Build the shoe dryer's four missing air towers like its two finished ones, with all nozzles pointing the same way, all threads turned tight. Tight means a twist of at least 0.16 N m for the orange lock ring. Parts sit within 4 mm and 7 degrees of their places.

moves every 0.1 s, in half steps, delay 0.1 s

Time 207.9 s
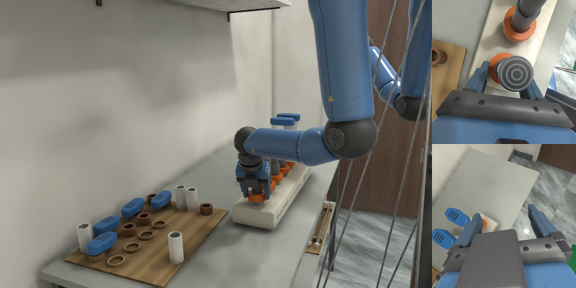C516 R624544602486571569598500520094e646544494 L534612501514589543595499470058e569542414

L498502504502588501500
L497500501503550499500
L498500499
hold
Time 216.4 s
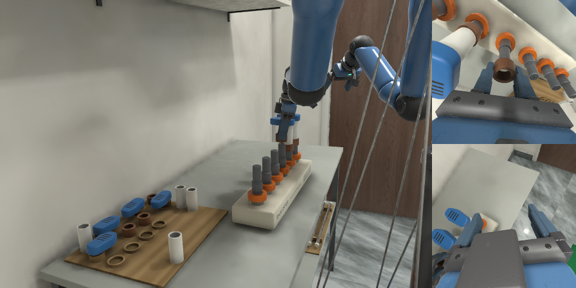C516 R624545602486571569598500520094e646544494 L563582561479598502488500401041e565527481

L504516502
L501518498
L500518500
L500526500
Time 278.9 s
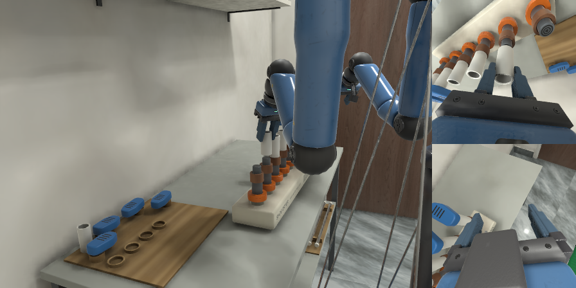C516 R624559602486571569598500520094e646558494 L544572523485593534408500461034e558558434

L498518499
L500516500
L500520500
L500526500
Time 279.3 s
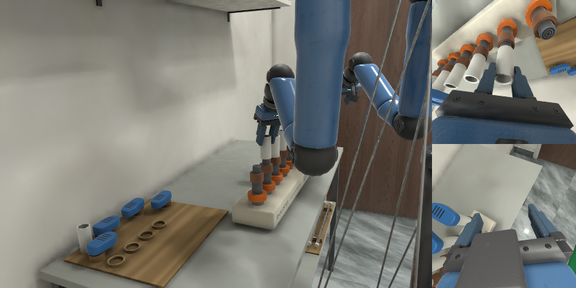C516 R624559602486571569598500520094e646558494 L543576523485593534408500461034e558558432

L500524500
L500516500
L500508500
hold
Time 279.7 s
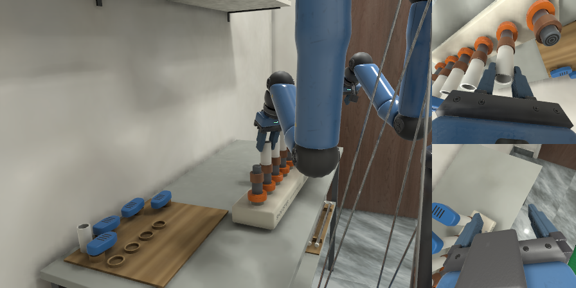C516 R625559602486571569598500520094e646558494 L543580523485593534408500461034e559558430

hold
L500504500500500500512
hold
hold
hold
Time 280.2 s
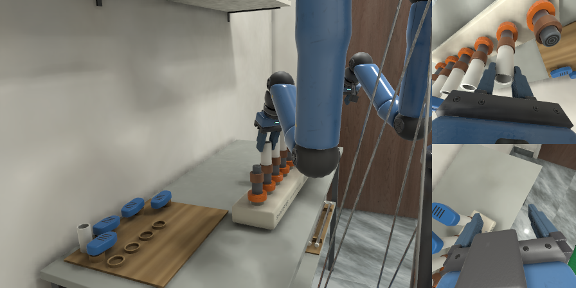C516 R625559602486571569598500520094e646558494 L543580523485593535408500461034e559558430

hold
hold
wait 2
L498480499
L497458501501500498500
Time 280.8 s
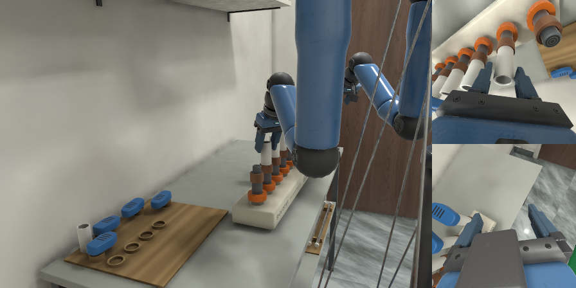C516 R625559602486571569598500520094e646558494 L543581523485593534408500461046e559558430

L492434503503498499500
L484418501504496502500
L466420501505494503500
L446436500509492504500
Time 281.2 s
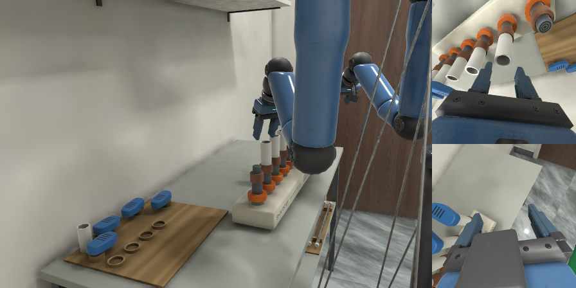C516 R624559602486571569598500520094e646558494 L541568523484592536409501459046e558558436

L423464498511488505500
L406488491510484507500
L397506478506482505500
L395516464504482502500
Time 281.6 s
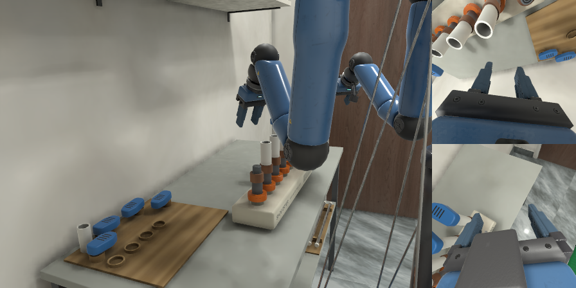C516 R625559602486571569598500520094e646558494 L526559523478589541412501452046e556557439

L400524455500482500500
L403528447495482497500
L407532445493484496500
L409536446493484496495
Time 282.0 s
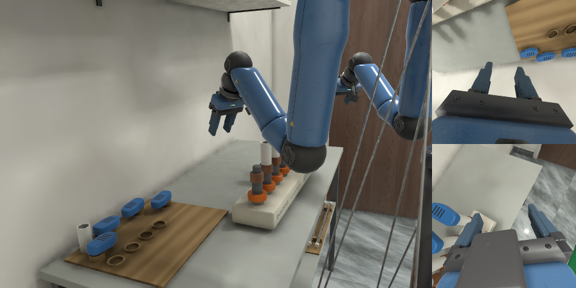C516 R624559602486571569598500520094e646558494 L503563514473589537420501440046e554557436

L408540447495486497500
L408542452496486498500
L407546454496486498500
L408546456498488499500
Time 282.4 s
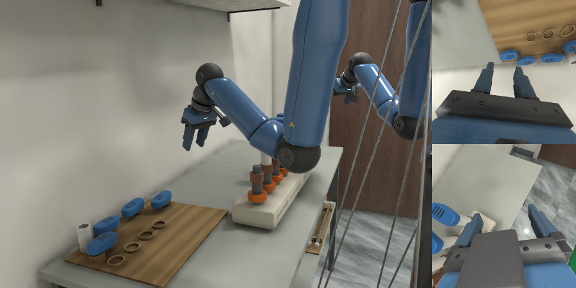C516 R624559602486571569598500520094e646558494 L483572502472591531427501432041e550557436

L407548458497488501500
L407548458497488501500
L407546458500488500500
L407546458500488500500
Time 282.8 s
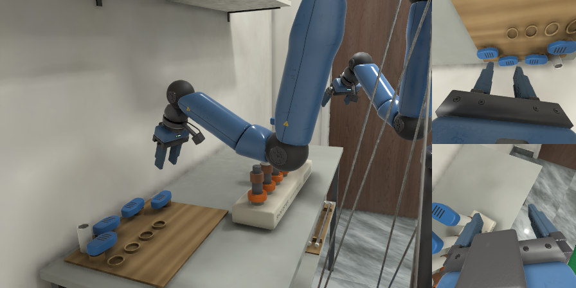C516 R625559602486571569598500520094e646558494 L462582493470592527433501426041e543556438

L406546456499486502500
L407544454501484503500
L408542452499484502500
L408540452499484502500
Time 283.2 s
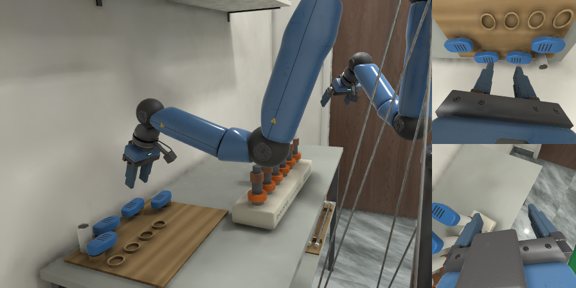C516 R624559602486571569598500520094e646558494 L444591485468592525440501420041e533554439

L408540452500484500500
L410540453498484499500
L417540456496484498500
L427536464497486496500
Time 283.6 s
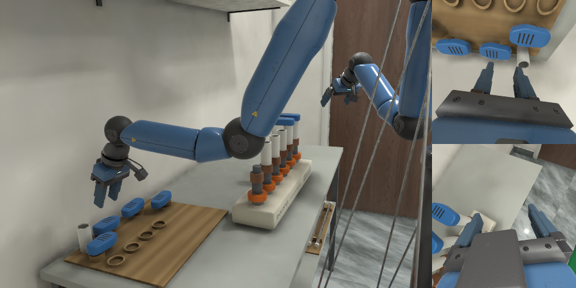C516 R624559602486571569598500520094e646558494 L421601473466592520451501413041e518548439

L445526475499490497500
L465516485498494499500
L485510495
hold
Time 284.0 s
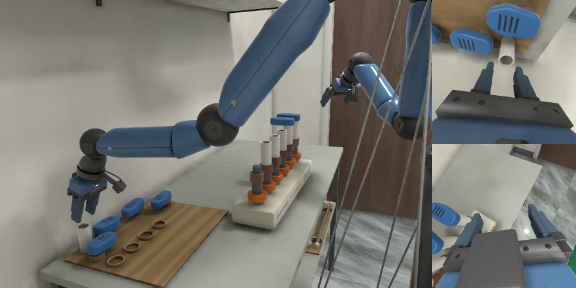C516 R624559602486571569598500520094e646558494 L408607466466593516458501409041e505540440

hold
hold
L500510500
L500524500
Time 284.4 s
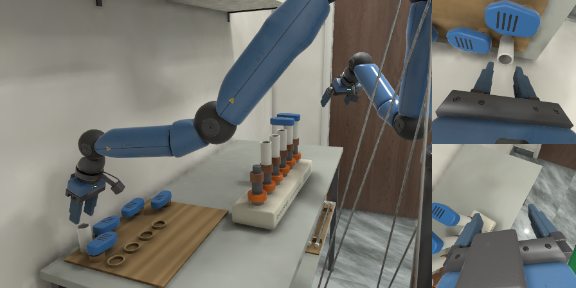C516 R625559602486571569598500520094e646558494 L408608466466593516458500409041e505539440

L499538502
L499544502
L500540500
L500530500
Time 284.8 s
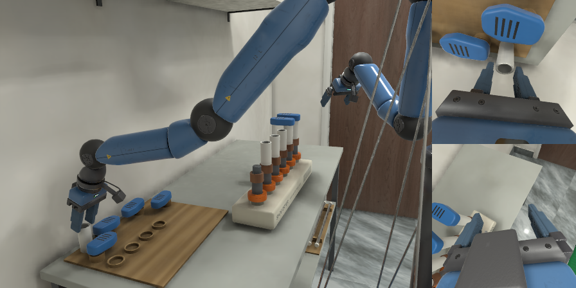C516 R624559602486571569598500520094e646558494 L408615467466593516458500409041e502537441

L500518500
L500508500
hold
hold
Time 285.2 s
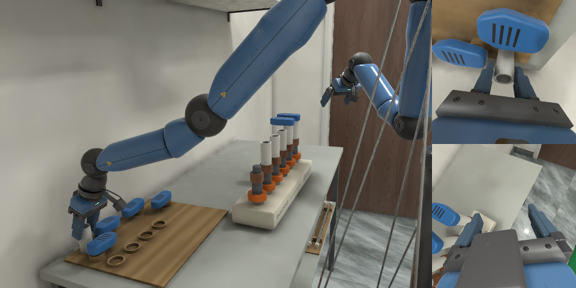C516 R624559602486571569598500520094e646558494 L408620467466593516458500409041e500535441

L500498500500500500485
hold
hold
hold
hold
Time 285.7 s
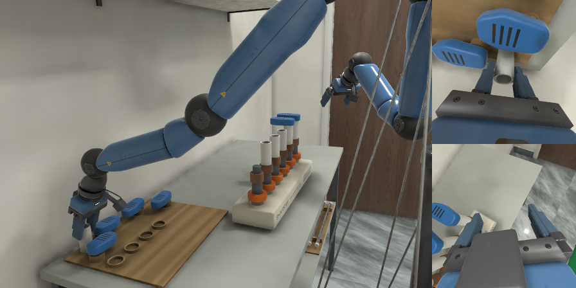C516 R624559602486571569598500520094e646558494 L408620467466593516458500409035e500535441

hold
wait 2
L503480499
L504460500
L515438505500502500500
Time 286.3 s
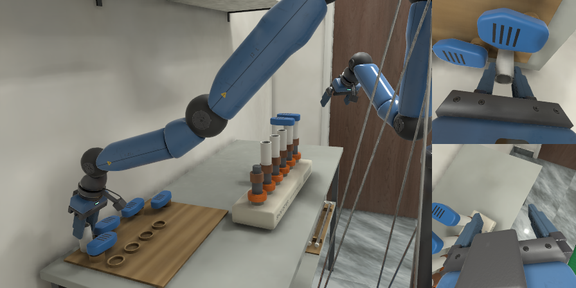C516 R624559602486571569598500520094e646558494 L408618467466593516458500409035e501536441

L531420509500504500500
L553420515500506500500
L572426522500508500500
L586440525500508500500
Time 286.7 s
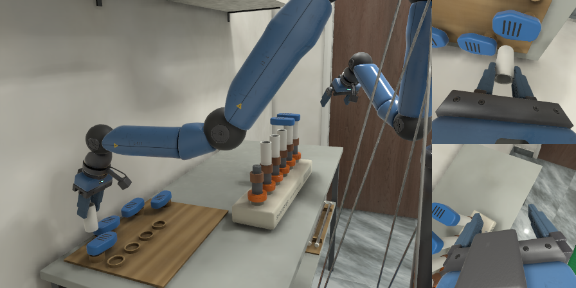C516 R624559602486571569598500520094e646558494 L414603469466593517456500410035e512544440

L593450528501510498500
L597458530501512498500
L598462531500512500500
L601468530500510500500
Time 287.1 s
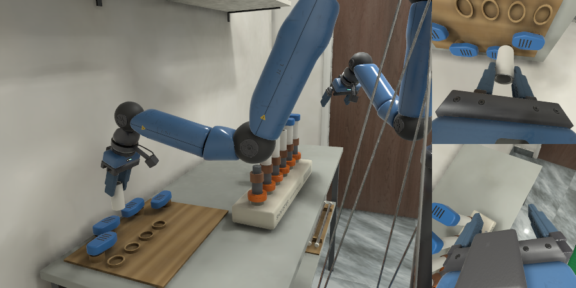C516 R624559602486571569598500520094e646558494 L434591474467593519449500414035e528552438

L603470531501510498500
L603470531501512498500
L603472531500512500500
L603472531498512499500
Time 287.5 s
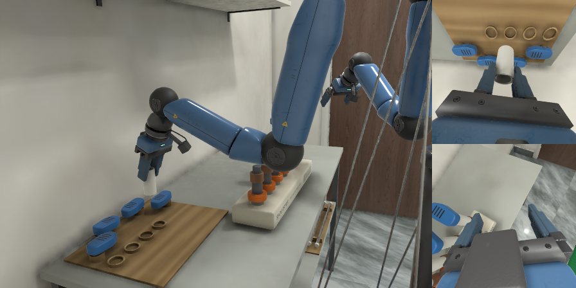C516 R624559602486571569598500520094e646558494 L457584481469592522443500418035e543556436

L602472533499512497500
L602472533501512498500
L603472531501512498500
L603472531501512498500
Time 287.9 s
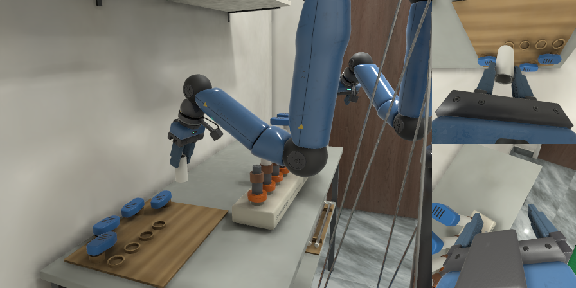C516 R624559602486571569598500520094e646558494 L479577487471593524436500423035e555558431

L603472531500512500500
L602470533500512500500
L602472533501512498500
L603482531501512498500
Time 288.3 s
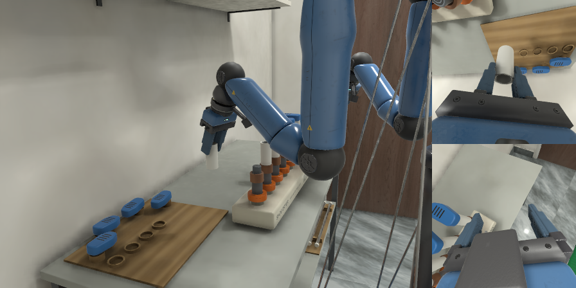C516 R625559602486571569598500520094e646558494 L502570494473593526430499429035e561558426

L605492532501512498500
L596504532501510498500
L582514528501510498500
L560520519
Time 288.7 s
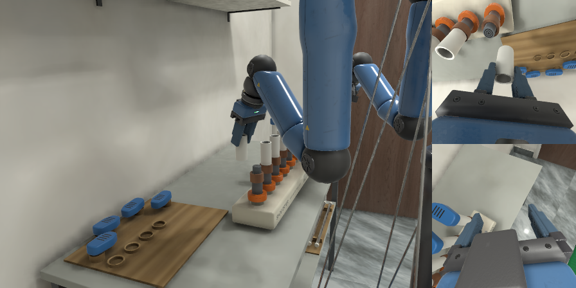C516 R625559602486571569598500520094e646558494 L524568500475593529424500435035e562558421

L538518512500504500500
L519510507
hold
hold
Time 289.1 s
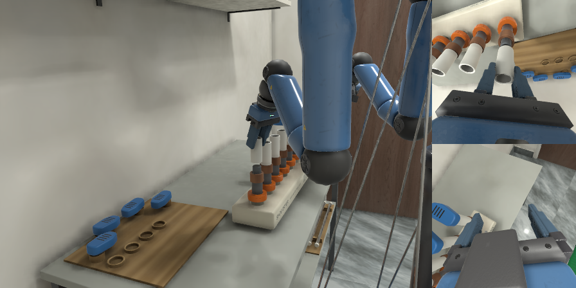C516 R624559602486571569598500520094e646558494 L533571503476593530422500437035e561557418

L500500500
L500502500
L500510500500502500500
L499516502
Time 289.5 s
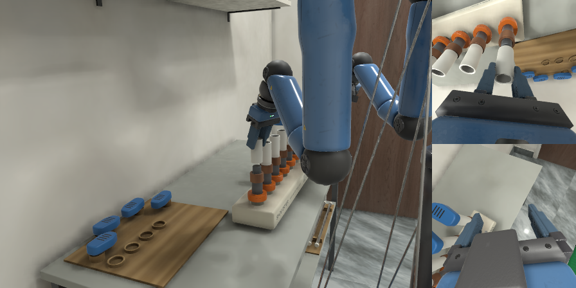C516 R624559602486571569598500520094e646558494 L533572503476593530422500438035e561557418

L499518502
L500518500
L500520500
L500524500
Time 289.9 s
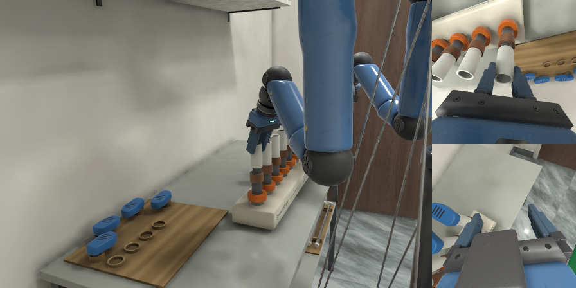C516 R624559602486571569598500520094e646558494 L533576503477593530421500438035e561557416

L500524500
L500518500
hold
L500504500
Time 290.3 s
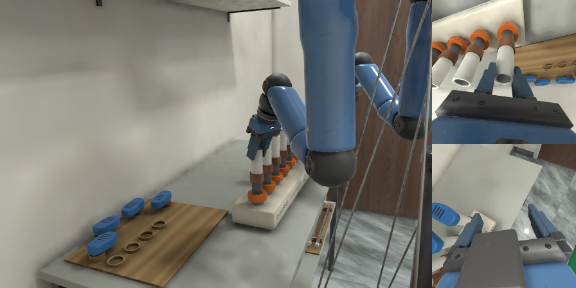C516 R625559602486571569598500520094e646558494 L533580503477593530421500438035e562557414

hold
hold
L498504499500500500512
hold
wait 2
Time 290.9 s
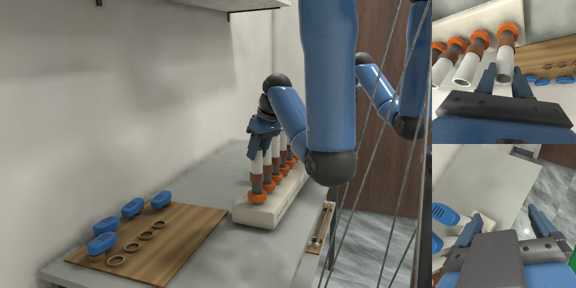C516 R625559602486571569598500520094e646558494 L533580503477593530421500438035e562557413

hold
hold
hold
hold
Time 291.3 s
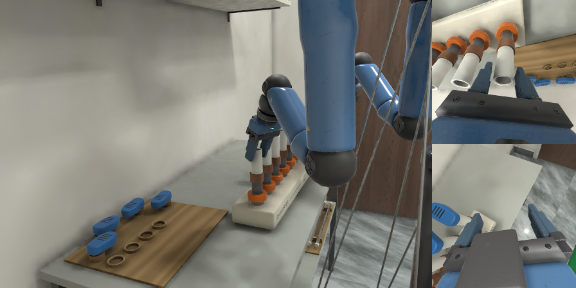C516 R624559602486571569598500520094e646558494 L533581503477593530421500438047e562557413

L500480500
L499458502
L495440502502504501500
L488434501504508502500
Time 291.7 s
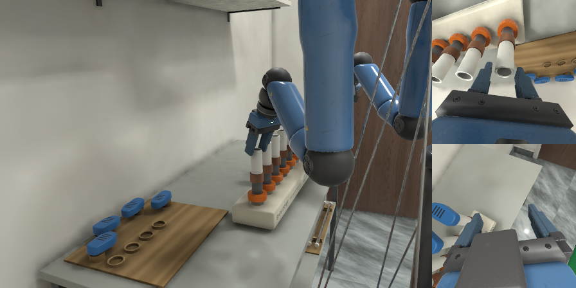C516 R625559602486571569598500520094e646558494 L533575503477592530421500439047e561557415

L476448499505514503500
L462470497506522505500
L440492486508526506500
L421508474507530504500
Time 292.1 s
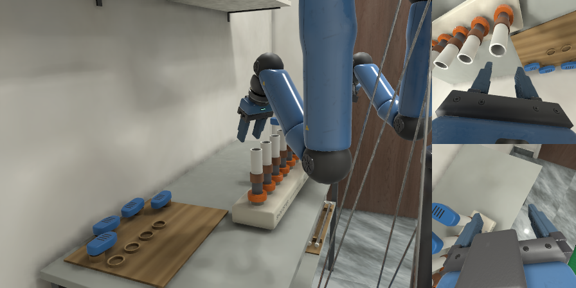C516 R625559602486571569598500520094e646558494 L526565503479590537413500450047e562557420

L410518464502530501500
L406520460497526501500
L404524459496524500500
L403526456494522499511
